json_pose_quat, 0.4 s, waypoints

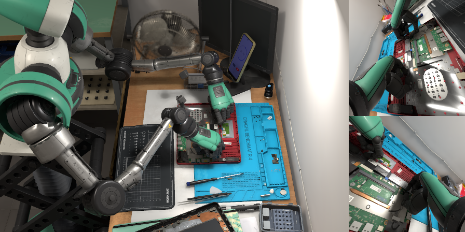R 512 -53 15, 0 1 -100, 100 -5 0, 2, tips 18 35 106, 18 60 108, 7 43 74, -10 40 66, -21 39 59. L 551 113 9, 0 -1 -100, -27 96 -1, 1, tips 18 -35 106, 18 -59 108, 6 -43 74, -10 -40 66, -21 -39 60. Base. Camera 438 -1183 1246, -2 73 -68, 100 -3 -6
{"right": {"position": [0.512, -0.053, 0.015], "rotation": [0.003, -0.725, -0.689, -0.001], "gripper": 0.002, "thumb": [0.018, 0.035, 0.106], "index": [0.018, 0.060, 0.108], "middle": [0.007, 0.043, 0.074], "ring": [-0.010, 0.040, 0.066], "little": [-0.021, 0.039, 0.059]}, "left": {"position": [0.551, 0.113, 0.009], "rotation": [0.001, -0.138, 0.990, -0.003], "gripper": 0.001, "thumb": [0.018, -0.035, 0.106], "index": [0.018, -0.059, 0.108], "middle": [0.006, -0.043, 0.074], "ring": [-0.010, -0.040, 0.066], "little": [-0.021, -0.039, 0.060]}, "base": [0.000, 0.000, 0.000]}

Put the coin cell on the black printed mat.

{"right": {"position": [0.513, -0.053, 0.013], "index": [0.018, 0.059, 0.108], "middle": [0.006, 0.043, 0.074], "ring": [-0.010, 0.041, 0.066]}, "left": {"position": [0.550, 0.113, 0.005], "rotation": [-0.001, -0.137, 0.991, 0.000], "gripper": 0.003, "thumb": [0.018, -0.035, 0.107], "index": [0.017, -0.062, 0.110], "middle": [0.006, -0.043, 0.075], "ring": [-0.010, -0.040, 0.065]}}
